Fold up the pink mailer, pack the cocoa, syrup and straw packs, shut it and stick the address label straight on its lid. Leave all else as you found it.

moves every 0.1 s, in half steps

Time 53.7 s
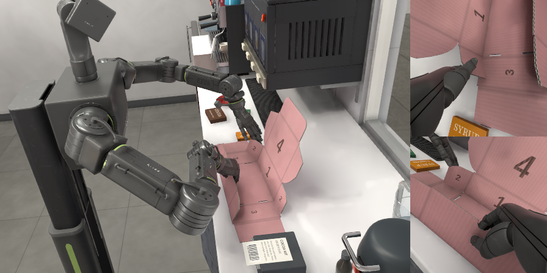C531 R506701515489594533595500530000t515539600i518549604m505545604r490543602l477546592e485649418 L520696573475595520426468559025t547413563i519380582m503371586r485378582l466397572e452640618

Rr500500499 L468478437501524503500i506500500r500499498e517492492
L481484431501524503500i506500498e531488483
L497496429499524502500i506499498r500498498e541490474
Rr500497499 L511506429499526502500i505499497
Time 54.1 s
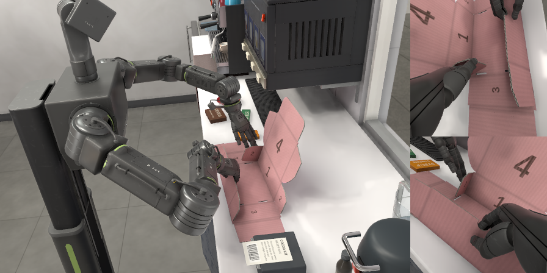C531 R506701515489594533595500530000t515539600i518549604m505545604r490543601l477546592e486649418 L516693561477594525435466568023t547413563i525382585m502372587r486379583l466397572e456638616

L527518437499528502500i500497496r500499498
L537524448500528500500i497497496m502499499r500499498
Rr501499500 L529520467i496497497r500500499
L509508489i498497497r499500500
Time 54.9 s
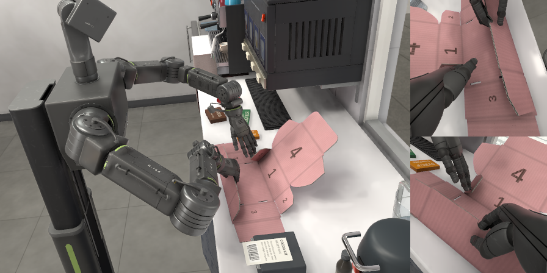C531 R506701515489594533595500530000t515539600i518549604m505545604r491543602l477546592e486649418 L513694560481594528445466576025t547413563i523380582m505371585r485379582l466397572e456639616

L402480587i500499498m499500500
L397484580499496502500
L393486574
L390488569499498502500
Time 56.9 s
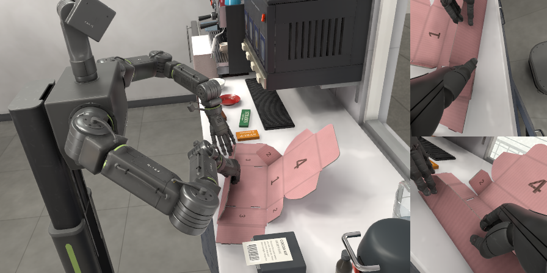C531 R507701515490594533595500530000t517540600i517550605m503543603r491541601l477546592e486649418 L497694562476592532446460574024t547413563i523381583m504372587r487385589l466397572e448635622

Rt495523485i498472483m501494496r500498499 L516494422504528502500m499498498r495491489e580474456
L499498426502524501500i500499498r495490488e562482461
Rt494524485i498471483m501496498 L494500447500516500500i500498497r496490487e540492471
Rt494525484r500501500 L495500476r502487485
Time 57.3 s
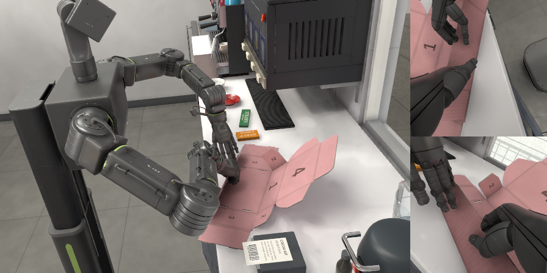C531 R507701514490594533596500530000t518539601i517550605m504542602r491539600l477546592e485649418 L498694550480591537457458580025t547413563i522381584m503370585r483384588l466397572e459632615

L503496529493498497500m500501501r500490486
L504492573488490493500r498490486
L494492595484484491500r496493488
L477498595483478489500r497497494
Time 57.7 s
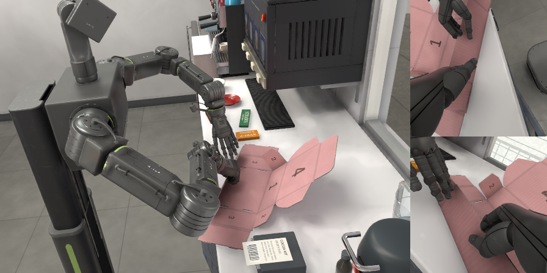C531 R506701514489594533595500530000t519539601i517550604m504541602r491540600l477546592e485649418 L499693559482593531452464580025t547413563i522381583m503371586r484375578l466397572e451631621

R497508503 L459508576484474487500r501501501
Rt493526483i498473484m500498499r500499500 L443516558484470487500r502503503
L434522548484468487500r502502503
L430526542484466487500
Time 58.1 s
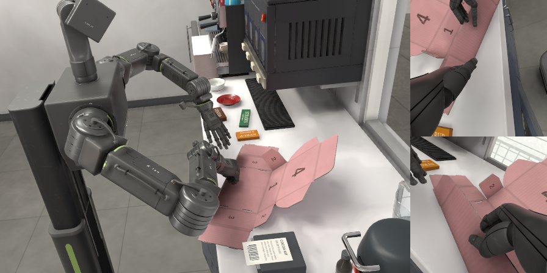C531 R506701515490594533595500530000t518539601i517550604m504541602r491540600l477546592e485649418 L490695571486597518436477573025t547413563i522381583m503371586r485379583l466397572e431628630

L431530534485466485500r500500499
L433536524487466486500r500500499
L434542511487466486500
L436548501488464486500
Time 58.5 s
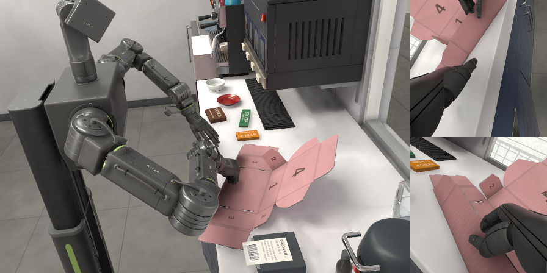C531 R506701515490594533595500530000t518539601i517550604m504541602r491540600l477546592e485649418 L478701575492599507420489559025t547413563i522381583m503371586r485378582l466397572e414624633

L438550493489464485500
L442548488491468485500i500499498
Rt493527482m499499499r500501500 L458532491491478490500i500498497
Lr500500501
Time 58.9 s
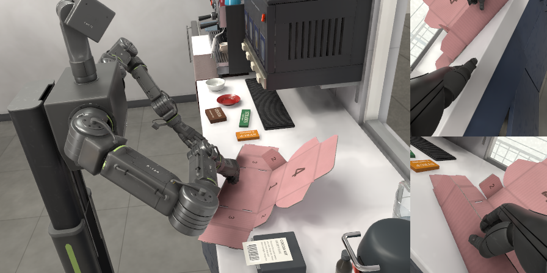C531 R506701515490594533595500530000t518539601i517550604m504541602r491540600l477546592e485649418 L468710574500600500410500543024t547413563i522381584m503371586r485378581l466397572e409624633

hold
hold
Lr500500499
Rm501500500r500499500 Lr500501500
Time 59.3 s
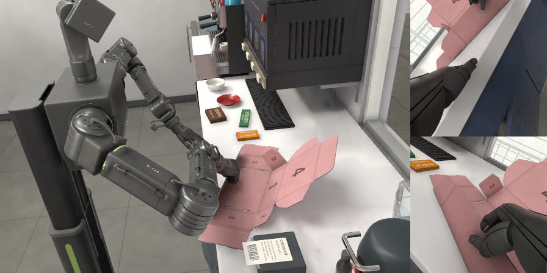C531 R506701515490594533595500530000t518539601i517550604m503541602r491540600l477546592e485649418 L468710574500600499409501541025t547413563i522381583m503371586r485378582l466397572e409624633

Lr500500499
hold
L502500501
hold
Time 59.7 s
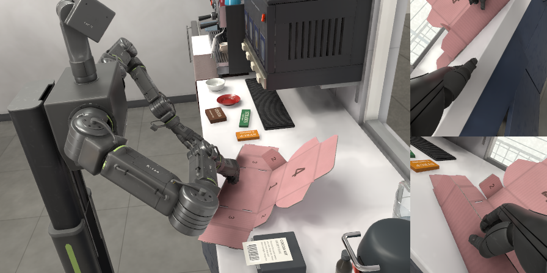C531 R506701515490594533595500530000t518539601i517550604m504542602r491540600l477546592e485649418 L468710574500600499409501541025t547413563i522381583m503371586r485378581l466397572e409624633

Lr500500501
hold
hold
R498506504498496499500 L499488502506508507500
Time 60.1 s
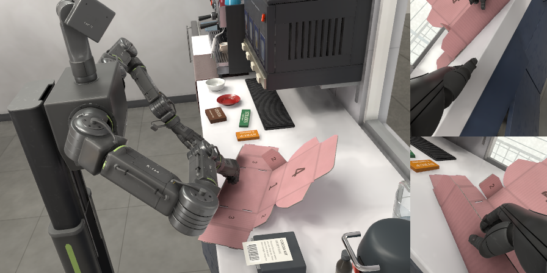C531 R506701515490594533595500530000t518539601i517550604m504542602r491539600l477546592e485649418 L468710574500600499409501541025t547413563i522381583m503371586r485378582l466397572e409624633

R498502504t493527481m500500501r500501500 L498476504510516513500
R498500504500494500500 L498468506512524518500i500499498
R499496502500494500500 L498466506510528517500i500498497r500500499
R497494501500492500500 L498464506509528519500
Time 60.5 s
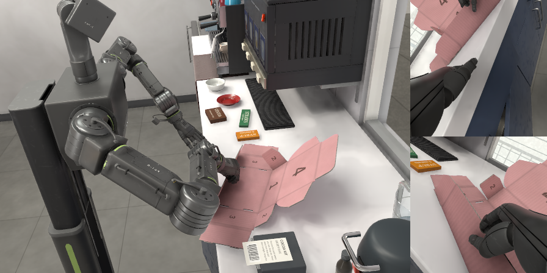C531 R506700515489594533595500532000t518539601i517550604m504542603r491540600l477546592e486648418 L468706575492599506415490552024t547413563i522381584m503371586r485379582l466397572e409622633

R498492499m500495496r500499500 L497464503509528519500
R498490499500494500500 L495464502511528520500
R498490499500494500500 L495466502513526521500
Rt494527481i498474485 L495466502514524519500
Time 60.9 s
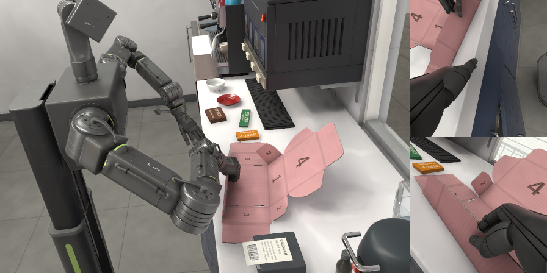C531 R506699515488594532594500535000t517539601i518549604m504543603r491540600l477546592e486647418 L467699576482597515427476564025t547413563i522381583m503371586r485378581l466397572e410622633

L496466500512524518500
L496476498508516512500
hold
hold
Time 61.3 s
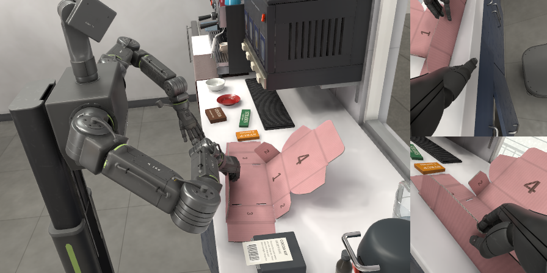C531 R506699515488594532593500536000t516539601i518549604m504544603r491540600l477546592e486647418 L467695577476594523437467570025t547413563i522381583m503371586r485378581l466397572e413622633

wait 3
R497500497
L497500497i500499498
R498500495 Li501498497
R497498497
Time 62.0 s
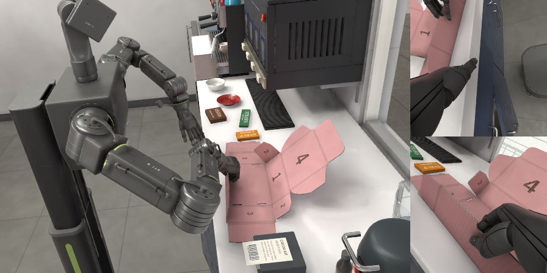C531 R506699515488594532593500536000t516539601i518549604m504544603r491540600l477546592e486647417 L466695577476594523437467570024t547413563i522381584m503371586r485378581l466397572e413622633

Rm500492496r500501500
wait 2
R499500497t493523485i498478488m501493496
Rt492520488i499479489m501494497
Rt491518490i499481491m500495498
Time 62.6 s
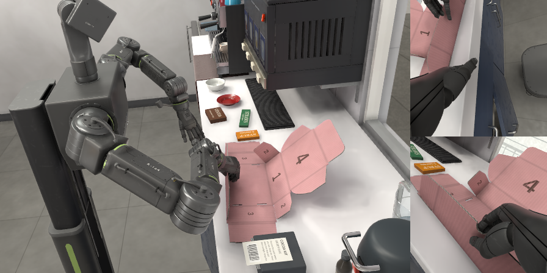C531 R506699515488594532593500536000t515538601i517548604m504544603r491540600l477546592e486647417 L466695577476594523437467570025t547413563i523381583m503371586r485378581l466397572e413622633

R498500499500502500500t490517490m500496498
Rt491516491m500496498r499501501
R498500499
Rt493516491
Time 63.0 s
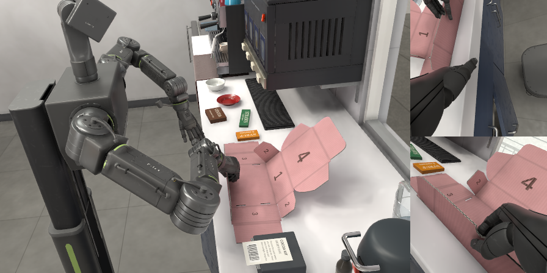C531 R506699515488594532594500535000t512536602i515547604m504544603r490541601l477546592e486647417 L466695577476594523437467570025t547413563i523381583m503371586r485378581l466397572e413622633

Ri502484492m500496498r500501500
Li500499498
Ri502485493 Li500498497
Ri500486494r500499500
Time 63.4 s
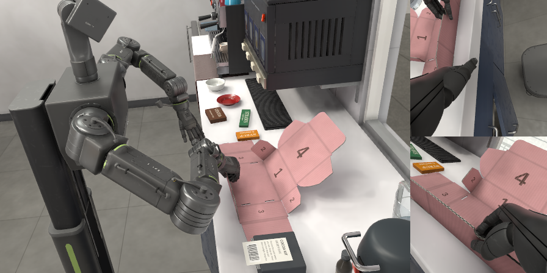C531 R506699515488594532594500535000t511535602i514546603m504545603r490543601l477546592e486647417 L466695577476594523437467570024t547413563i523381584m503371586r485378581l466397572e413622633

Rt495517492i501487494
R499500497i503486493 L502498496
R499506497500502500500 L515500485503496499500
R501512498500504500500t497519491i502485493m500494498l500498500 L531504472503492499500
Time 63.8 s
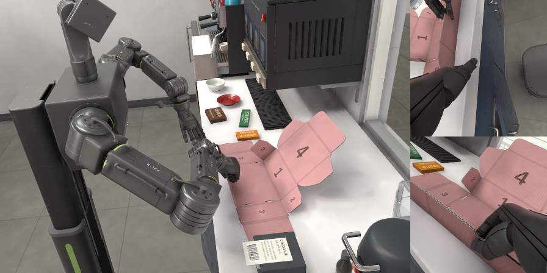C531 R506699515488594532594500535000t510534603i514545603m503544603r490542601l477546592e486647417 L468695575475594523436466569025t547413563i522381583m503371586r485378581l466397572e414623633

R500516500 L544506462503490497500
R500518500500504500500t497520490i501487494 L551506463503490497500
R500516500t497522489i499492496m501497498 L562504476
R500514500499502502500 L572502494e561518485
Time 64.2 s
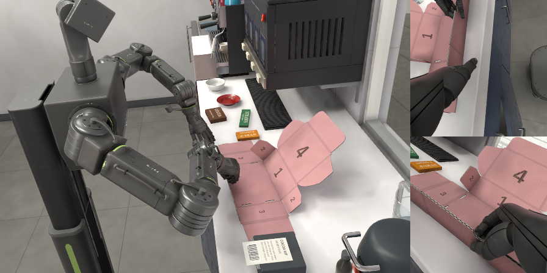C531 R506700515489594532595500533000t510533603i517543602m504543603r490541601l477545592e486648418 L478696570475594523432466565025t547413563i522381583m503371586r485378581l466397572e426629631

Rt499523489i500491496m501497499 L582500500501502498500e558512486
Ri499493497m500497499 L583498498501506498500r500501501
L583498489500512500500r500501501
L578496479502518501500
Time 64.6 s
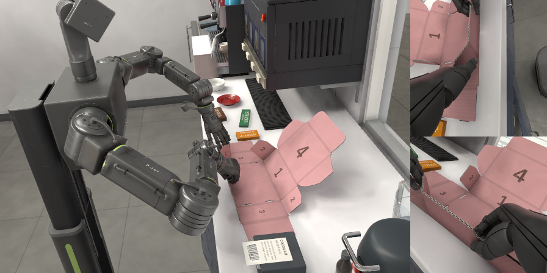C531 R506700515489594532595500532000t510533603i517543602m504543603r490542601l477544592e486648418 L492696569476594525435465568024t547413563i522381583m504372587r486380583l466397572e437632628

L572492463507522505500r500499499
Rt500523489i500492497m500497499 L563486449510526507500i500499498m499498498
L549486436510528507500i500498497e589504449
L533488427507530503500i500499498e583490448
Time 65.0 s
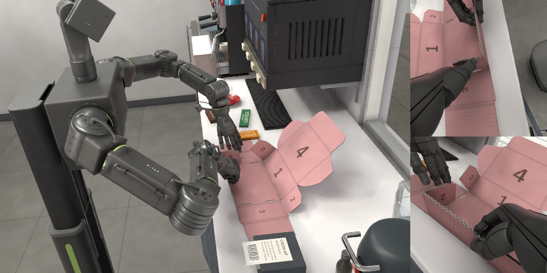C531 R506700515489594532595500532000t511533603i519543602m503543603r490542601l477544592e486648418 L503694560476591533448459575024t547413563i522382585m503370585r486379582l466397572e452634620

Rt501524488i499493497 L513494423504528502500i500497496e568490453
L497498425502524501500m500501501e549506460
L491500449500516500500i501496495
R499512502 L494500482498506499500i502496494
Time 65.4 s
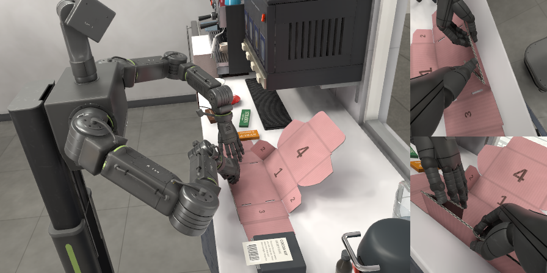C531 R506700515489594533595500532000t511533603i518544602m503543603r490542601l477544592e486648418 L504694549481591538459458581024t547413563i521381584m503371586r486379582l466397572e462634613

L500494535493496495500i502497494
L504492578488490493500i502497495
L495492598484484491500i502498495
Rt502524488i499493498 L482498593482480490500i501499497
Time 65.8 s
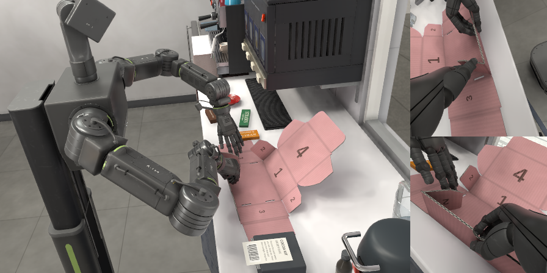C531 R506700515489594533595500532000t511533603i518544602m503543603r490542601l477544592e486649418 L504693561483594529452466581025t547413563i523380582m503371586r486379582l466397572e453633619

L462508575483474489500i500500499
L445516559484470487500
L436522549484466487500i499500500
L432526543484466487500i499500500
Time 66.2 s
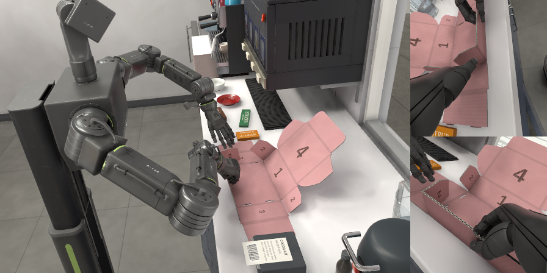C531 R506700515489594533595500532000t512533603i518544603m503543603r490542601l477544592e485648418 L494696571486598517435479573024t547413563i522382585m503371586r486379582l466397572e435631629

L431530534484466487500
L433536524487466486500i500500499
Rt503524488 L436542512487466486500
L436548501488464486500i501500499
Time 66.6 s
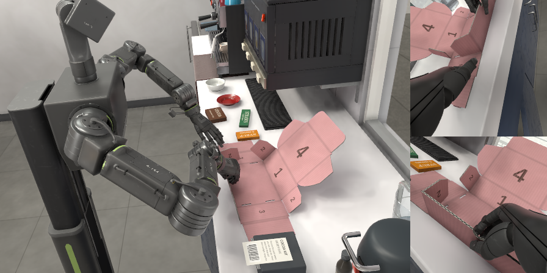C531 R506700515489594533595500532000t512533603i518544603m503543603r490542601l477544592e486648418 L483703575493600506419491558023t547413563i522384587m503371586r486379582l466397572e418627632

L437550495489464485500i501497497
L441548490491466485500i501495494
L460532492493478491500
hold
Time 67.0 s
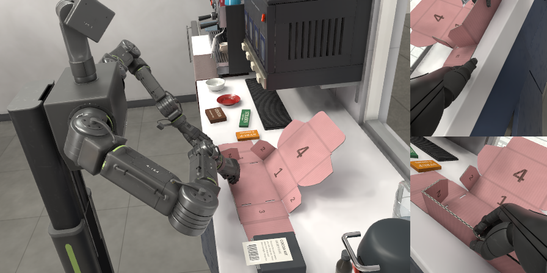C531 R506700515489594533595500532000t512533603i518544603m503543603r490542601l477544592e486648418 L474710574500600500410500543024t547413563i522382584m503371586r486379582l466397572e412626632

Rt504525487
L500502500i499500500
Li499500500
Li500500499
R501510503499500502500 L500502500498498499500i501500499
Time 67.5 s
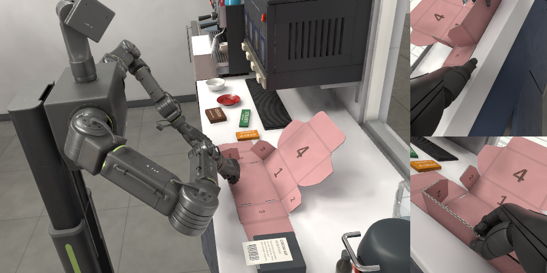C531 R506700514489594533595500532000t512533603i518544603m503543603r490542601l477544592e486648418 L473710573500600500410500543023t547413563i522383586m503371586r486379582l466397572e412626632

R507498503497500512500e512482507 L498512495498494495500
R514484504495500522500e521464511 L496520490497488492500i501496495
R519470506496500531500 L496516490
R520460504495500533500
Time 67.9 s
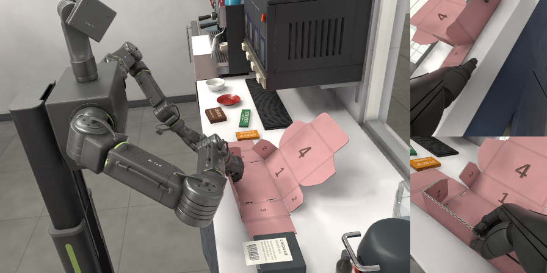C531 R509697515476592530594514532000t512534603i519545604m503544604r489543601l477544592e488644419 L473713572503600498407504538024t547413563i522382585m503371586r486379582l466397572e413628632

R519456502495500533500 Li500497496
R517458501496500531500 L501498498
R511470500497500523500 L523500503
L549500508500504500500
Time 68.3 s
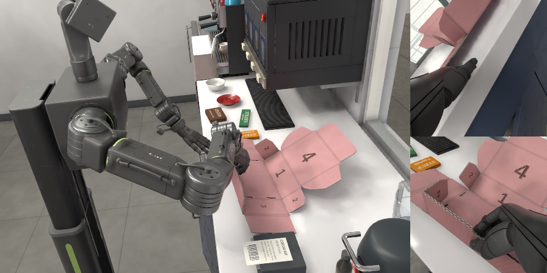C531 R511691516461588528590530531000t513534603i519545604m503545604r489543602l477544592e492637421 L475713573504600499407504538024t547413563i522382585m503371586r486379582l466397572e414629632

R501496498 L565500510
R499502497501500498500 L566498513500508500500
R491514496503500488500 L548492520500516500500
R483528495503500477500 L526484526500522500500
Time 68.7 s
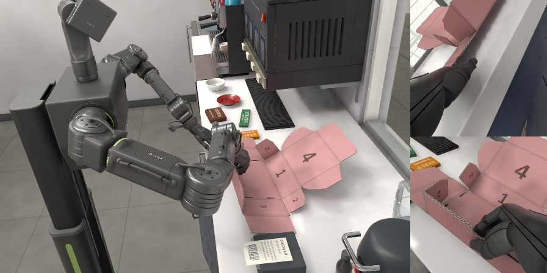C531 R511692516464589529591527531000t513534603i519546604m503545604r489543602l477544592e491637421 L486713576503600498410503544024t547413563i522382585m503371586r486379582l466397572e418631632

R476538494504500471500t505524488i498490496m501495498 L510484522501518498500
R476540496505500467500 Lr499500500
R476540496505498467500
R476540494504498469500e480538491 L500496500500504500500
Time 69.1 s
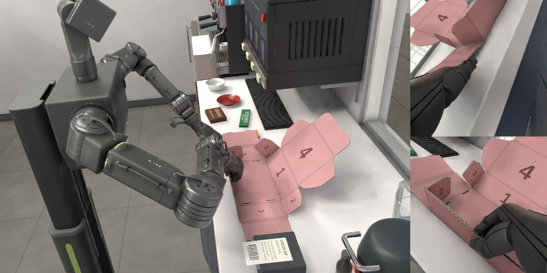C531 R508699515482593531594508532000t513535603i517546604m504545604r490543601l477544592e488644419 L487711578503600498413504550024t547413563i522382584m503372586r485379582l466397572e418629632

R483528495503500477500 L507480505499516497500
L514460513496530494500
R494512498 L522448514492540492500m501498498r500499500
L528446510489542489500
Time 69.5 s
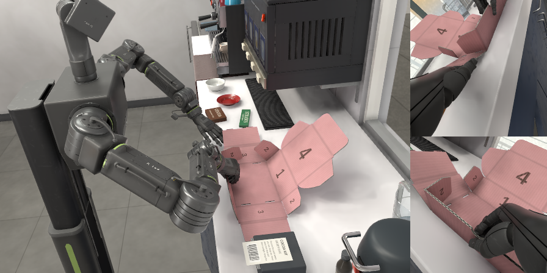C531 R506700515490594533595499532000t514535603i517546604m504545604r490542601l477544592e486647418 L489705580505600495424507565024t547413563i522382584m504372587r485378581l466397572e417626632

L531450498486544487500
L531454487484542487500m500498497r500500499
L532458477482542486500m500497496r500499498
L533462468478540484500
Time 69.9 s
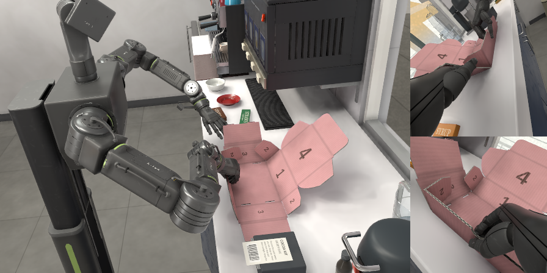C531 R506700515490594533595499532000t514535603i517546604m504545604r490542601l477544592e486647418 L495697578510598484444519581024t547413563i522382584m504372587r485379583l466397572e419626632

L535468458477538484500i500501500m500498496r500499499
Rt502523487m500493497 L537472448474536485500m500498497r500498498e552522490
L538478436471534486500r500499498
L535482432471530487500i500496495m500497497r500498498
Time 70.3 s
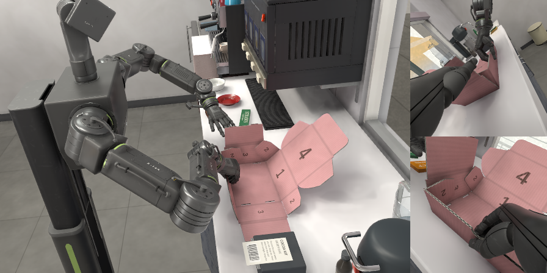C531 R506700515490594533595499532000t514535603i517546604m505545604r490542601l477544592e486647418 L502692568513593465465537586023t547413563i522384587m503371585r485379583l466397572e427630630

L524488449478520491500
L512494472m501499499r500499498
Lr500499498
Lm501500500
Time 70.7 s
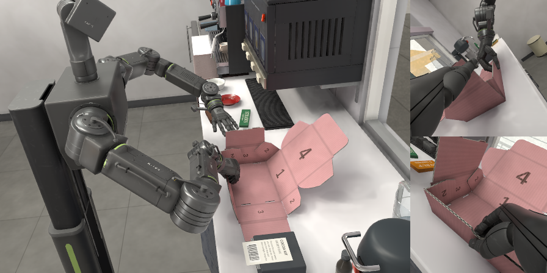C531 R506700515490594533595499532000t514535603i517546604m505545604r490542601l477544592e486647418 L505691563514589458472545585025t547413563i522382585m503370583r485379583l466397572e432633629

Lm501500501r500499499
Lm500501502
Lt509506504i500501502m500503504
Lt519527517i498511510m500509509r501505505l501501501
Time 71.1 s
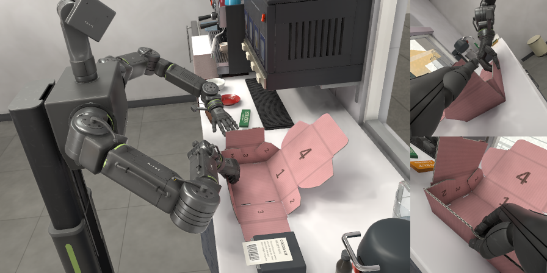C531 R506700515490594533595499532000t514535603i517546604m505545604r490542601l477544592e486647418 L505691563514589458472545585027t551416565i522383586m503371586r485379583l466397572e432633629

Lt512552532i497519515m500521515r502513511l503504505
Lt483572537i497521514m500529515r503523516l506508509
Lt451573525m500528511r503524513l507510509
Lt458547511i499512505r502516508l507511509
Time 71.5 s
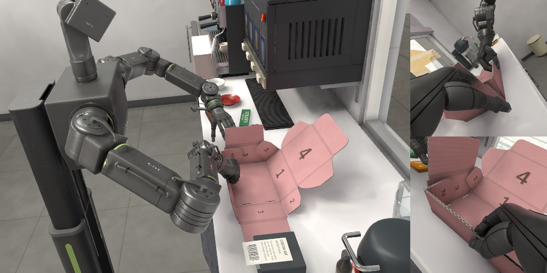C531 R506700515490594533595499532000t514535603i517546604m505545604r490542601l477544592e486647418 L505691563514589458472545585077t532494606i518405602m503404604r489404600l473406581e432633629

Lt470525499i499507503m500512502r501509503l504507505
Rt501523488i500490496r500500501 Lt488510498i499506503m500506501l502504503
Li499504502m500502501
Li500501500l501501501
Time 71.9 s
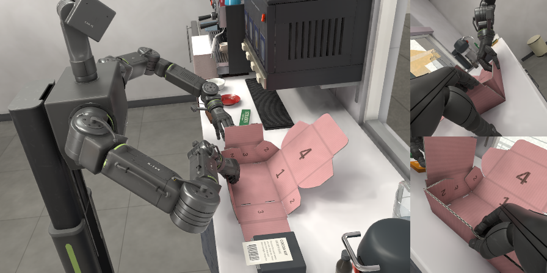C531 R506700515490594533595499532000t514535603i517546604m505545604r489543602l477544592e486647418 L505691563514590458472545585081t513510603i517413605m503411605r489409602l476412585e432633629

Rt501523487m499493496r500498499
Li500498499
L508498497498500499500t500492501i500502500m500504500r500506500l500503502
R501510498499504502500 L528496495495502496500i500502500m500505500
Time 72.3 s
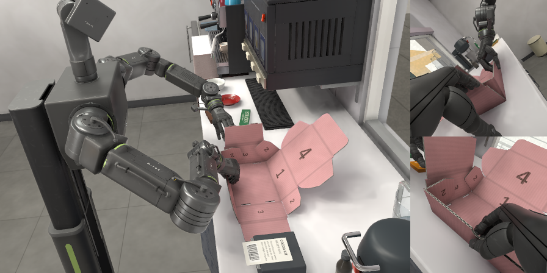C531 R506700515490594533595499532000t514535603i518546604m503545604r489542602l477544592e486647418 L505691563514589457472545585078t513506604i517418606m503413606r489413602l476414587e433634628

R503510497499508502500 L551494491492504494500r500506500l500503502
R506510496499512502500 L563494490488504493500i500498499m500504500r500504500l500504502e546542474
R506510496499512502500 L567494490488504493500i500497498m500503499e546548469
R506510496499512502500 L567494490488504493500i500497498e543550466
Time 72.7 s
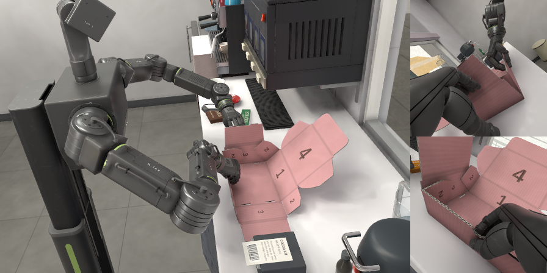C531 R507700515492594533596499526000t514535602i518546604m503544603r489543602l477544592e486648419 L516690562516585450477552582070t513502604i517421607m503419605r489418602l476418589e440640625

R506510496499512502500 L566494487488504493500t500495501i500495499m500499500e544548462
R504510495t500523488i499491496r501497499 L563494483488504493500t500488501i500498499m500501500e544546458
L554496475486502492500t500482500i500502500m500503500e540546458
L534498460487502490500t500485500m500504500e525544463
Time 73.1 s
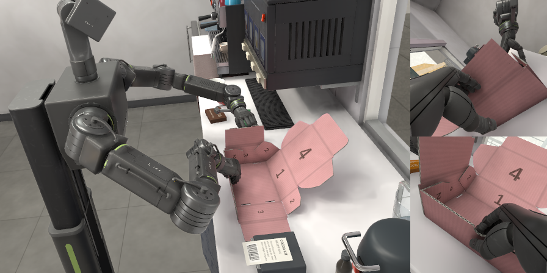C531 R508700515493594534597499522000t514535602i517546604m503545603r489543602l477544592e486649419 L527689559519580443481560578054t513488605i517423607m503421605r489418602l476418589e448648618

L516502446489502489500t499511499i501497498m500499500e513544469
L506504440495502491500i501495497e506538475
L501508442503504493500i500493497e508530477
L499510447513504495500i501490498
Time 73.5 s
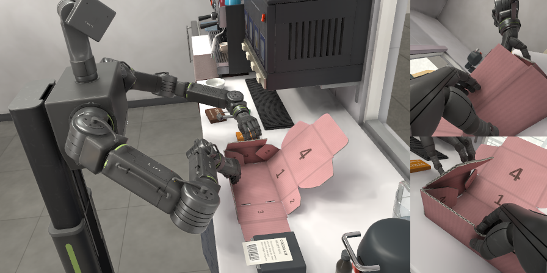C531 R508700515493594534597499522000t514535602i517546604m503545603r489543602l477544592e486649419 L529690550522577441486563577068t512501605i517423605m503419605r489418602l476418589e449655613

L499512452525506498500i501490499
L498512458533506499500
L499512467533506499500i500499500
Rt500522488m501493497r501495498 L500508480522504499500i500503501
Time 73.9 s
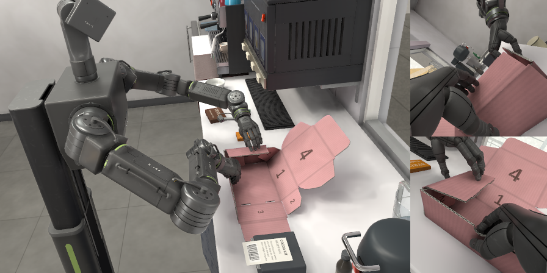C531 R508700515493594534597499522000t514535602i517546604m503545603r489543602l477544592e486649419 L529692544521587454490548587073t512502604i518415604m503419605r489418602l476418589e453652612

Li500504501
hold
Li500503501
hold
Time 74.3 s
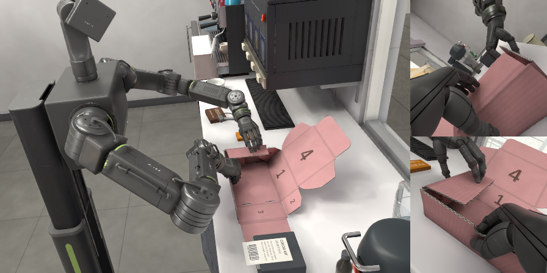C531 R508700515493594534597499522000t514535602i517546604m503545604r490543602l477544592e486649419 L529692543521588456490546588072t512502604i518418605m503419605r489418602l476418589e454652612

Lm501500501
Li500503500
hold
hold
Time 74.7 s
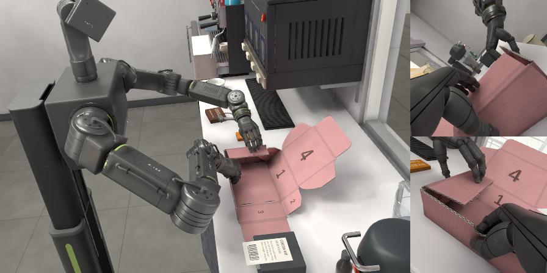C531 R508700515493594534597499522000t514535602i517546604m503545604r490543602l477544592e486649419 L529692543521588456490546588071t512502604i518419605m504419606r489418602l476418589e454652612

Li499503501m500501500
Rt499522489
R500508496t499513494i500495498m501496498r500497499
R502506496t500501500i500499500m500499500r500499500
